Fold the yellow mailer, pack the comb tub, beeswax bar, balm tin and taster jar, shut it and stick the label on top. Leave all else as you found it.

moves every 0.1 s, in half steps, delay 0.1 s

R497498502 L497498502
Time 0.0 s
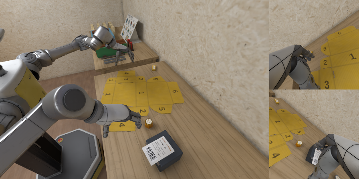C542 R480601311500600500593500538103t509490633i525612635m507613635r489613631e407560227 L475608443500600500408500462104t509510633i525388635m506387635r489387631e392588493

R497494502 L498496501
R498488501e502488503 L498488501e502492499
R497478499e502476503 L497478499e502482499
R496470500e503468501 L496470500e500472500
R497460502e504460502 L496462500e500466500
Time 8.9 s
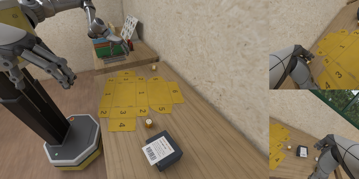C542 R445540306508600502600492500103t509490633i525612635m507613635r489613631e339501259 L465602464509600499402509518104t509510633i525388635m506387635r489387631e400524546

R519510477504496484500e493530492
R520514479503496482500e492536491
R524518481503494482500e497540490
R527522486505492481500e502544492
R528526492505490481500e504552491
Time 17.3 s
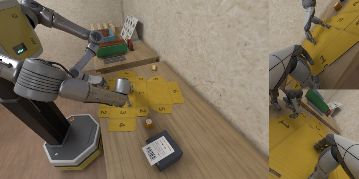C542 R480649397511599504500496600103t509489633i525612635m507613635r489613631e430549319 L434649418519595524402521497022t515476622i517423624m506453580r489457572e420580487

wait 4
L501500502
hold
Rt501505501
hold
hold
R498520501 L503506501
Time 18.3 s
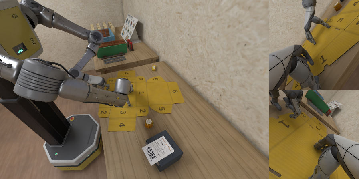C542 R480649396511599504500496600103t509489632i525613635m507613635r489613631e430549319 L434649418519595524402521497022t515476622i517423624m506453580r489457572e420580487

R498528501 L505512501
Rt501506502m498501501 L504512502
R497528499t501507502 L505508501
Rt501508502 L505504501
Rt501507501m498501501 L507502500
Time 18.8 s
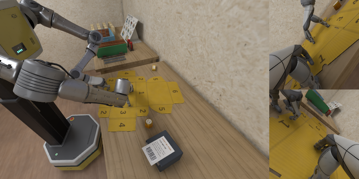C542 R480649397511599504500496600103t509489632i525613635m507613635r489613631e430550319 L435651418520595525402521497022t515476622i517423624m506453580r489457572e420581487

Rt501506501 L511502503
Rt501505501 L515502502
L515500502t500501501
L513500502
Rm498500502 L508500502
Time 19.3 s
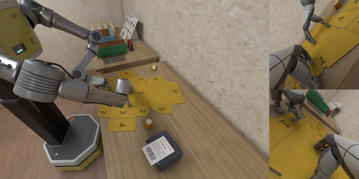C542 R480649396511599504500496600103t509489632i525613635m507613635r489613631e430550319 L438651418519595524402521497022t515476622i517423624m506453580r489457572e420580487

Ri500499500m498499502 L505500501
L504500502t500498500
L504500502
L504498502t501497500
L504496502t501496500
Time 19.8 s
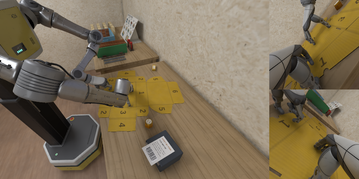C542 R480649396511599504500496600103t509489632i525613634m507613635r489613631e430550319 L439650418519595524402521497025t515479623i517423624m506453580r489457572e420580487

Ri500499501m497499502 L502492503
L502490503t501495499
L504488502t501495499e508488498
L504484502t501495499
L503482501t500501500
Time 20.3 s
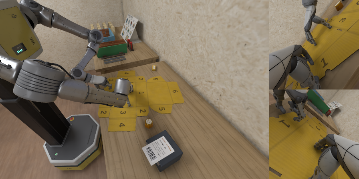C542 R480649396511599505500495600103t509489632i525612635m507613635r489613631e430550319 L439648418520595524402521497021t515475622i517423624m506453580r489457572e421578487

L503480501
Rm497498502 L507478500
Ri500499500 L510476501
L513474502
L515474502
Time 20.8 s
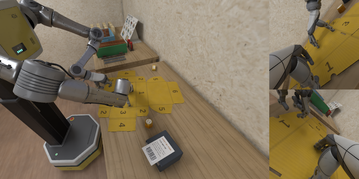C542 R480649396511599505500495600103t509489632i525612635m506613635r489613631e430550319 L440642418520595524402521497022t515476622i517423624m506453580r489457572e423575488

Ri500499500 L518476503e512478500
Ri500497500 L517480501
R498528501i500496501m498498502 L512488500
Ri500495502
Ri499493503
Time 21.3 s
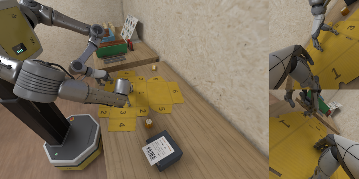C542 R480649396511599505500495600103t509489632i525610635m506613635r489613631e430550319 L444637418519595524402521497022t515476622i517423624m506453580r489457572e425571489

Ri500494501
Ri500495501
hold
Ri500495501 L501502502
Ri500494501 L502502503
L504502502
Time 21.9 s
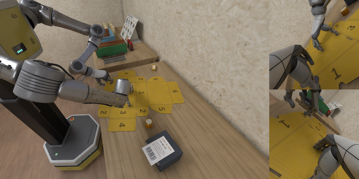C542 R480649397511599505500495600103t509489632i525608636m506612636r489613631e430550319 L444637418520595524402521497022t515476622i517423624m506453580r489457572e425571489

Ri500493501
Ri500492502m498500501
Ri499490502
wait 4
Ri500491502
Rm498501501
hold
hold
Rm498501500
hold
Rm498501500
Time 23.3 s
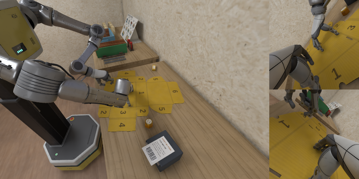C542 R480649397511599505500495600103t509489632i524607636m506612636r489613631e430550319 L444637418520595524402521497022t515476622i517423624m506453580r489457572e425571489

hold
hold
Rm501500500
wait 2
Rm501500500 L478514502
Ri499491502 L444532501
Rm501499500 L443548502e478542487
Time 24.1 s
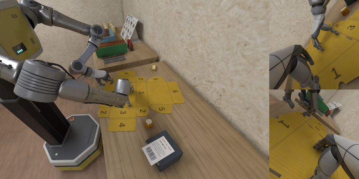C542 R480649397510599505500495600103t509489632i525607636m505613636r489613631e430550319 L442638418519595524402521497022t515476622i517423624m506453580r489457572e424572489

Rm501499500 L471558501e483532487
Ri498491502 L494546501e489520493
Rm501499500 L499522503e496508498
hold
Rm501499500
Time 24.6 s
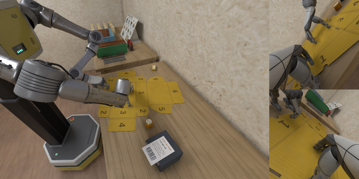C542 R480649397511599505500495600103t509489632i525607636m506613635r489613631e430550319 L434649418520595525402521497022t515476622i517423624m506453580r489457572e420580487

Rm501499500
Ri499492501
Ri499493501
R497530499 L503502501
L504506502
L504506502
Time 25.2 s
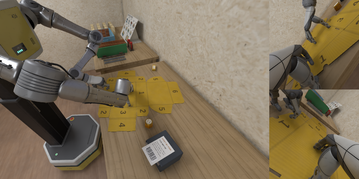C542 R480649397511599505500495600103t509489632i525608636m507613635r489613631e430550319 L434649418520595524402521497022t515476622i517423624m506453580r489457572e420580487

Ri498491502 L504506502
R497532499 L504506500
Ri498490502 L503506501
L503504501
Rm500499501
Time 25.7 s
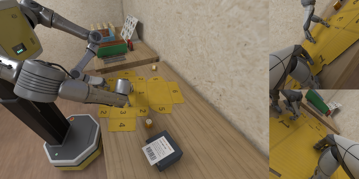C542 R480649397511599505500495600103t509489632i524608636m507613635r489613631e430550319 L435651418520595525402521497022t515476622i517423624m506453580r489457572e420581487

L503502501
hold
Rm499499500 L503504501
hold
L504504502
hold
Ri499490502 Lt500501501
Rm500499501 L504502502
L505502501
L505504501
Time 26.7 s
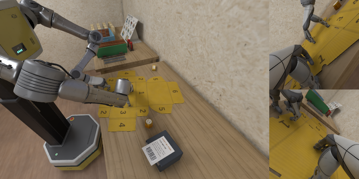C542 R480649397511599505500495600103t509489632i524607636m506613635r489613631e430550320 L436651418519595524402521497022t515477622i517423624m506453580r489457572e420580487

L505504501
L507504503
Ri499491502 L508504502t500499501
L508504502
L508504502
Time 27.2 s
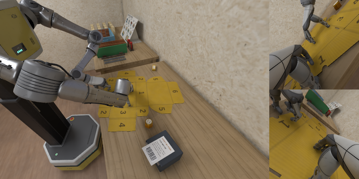C542 R480649397511599505500495600103t509489632i524607636m507613635r489613631e430551319 L436651418519595524402520497023t515477622i517423624m506453580r489457572e420580487

Rm499500500 L509504504
hold
L507504503
Ri500492501 L508504502
L508504502
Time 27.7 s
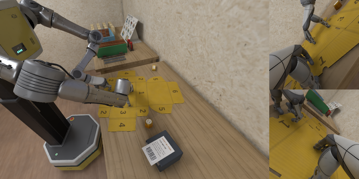C542 R480649397511599505500495600103t509489632i524607636m506613635r489613631e430550319 L438651418519595524402521497022t515476622i517423624m506453580r489457572e420580487

L507504503t500499500
L507504503
Ri499490502 L507504503
hold
Rm500499500 Lt501496500
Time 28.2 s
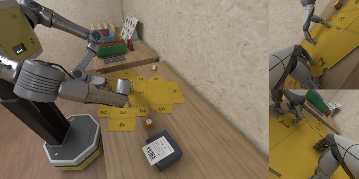C542 R480649397511599505500495600103t509489632i524608636m506613635r489613631e430550320 L438650418519595524402520497024t515479622i517423624m506453580r489457572e421579487

hold
Lt501495500
L507502503
Rm501500501
Lt501494500
Lt501493500
Lt501493499
L505502504t502492499
Ri499490502
hold
L507500503t502491499
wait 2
L507500503t502490498
L507498503
hold
L507496503t502490498
hold
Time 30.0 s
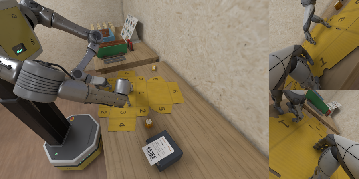C542 R480649397511599505500495600103t509489632i525608636m506613635r489613631e430551319 L438650418519595524402521497024t515478623i517423624m506453580r489457572e421579487

L507496503t502489497
Rm501500500 L507496503
L507496503
L508496502
L508494502
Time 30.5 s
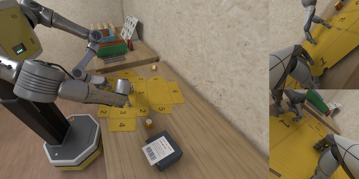C542 R480649397511599505500495600103t509489632i525608636m507613635r489613631e430551319 L438649418519595524402521497023t515477622i517423624m506453580r489457572e421579487

L508494502t502489498
L507494500
L507494500e505490497
L507494500t502489497
L507492500
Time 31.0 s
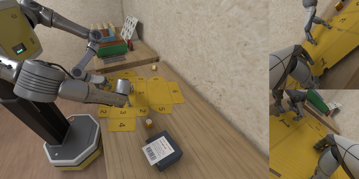C542 R480649397511599505500495600103t509489632i525608636m507613635r489613631e430550319 L438648418519595524402521497023t515477622i517423624m506453580r489457572e421578487

Rm500501500 L508492502
L508492502t502489497
Ri499490502 L508492502
L507490500
L505490501t501498500
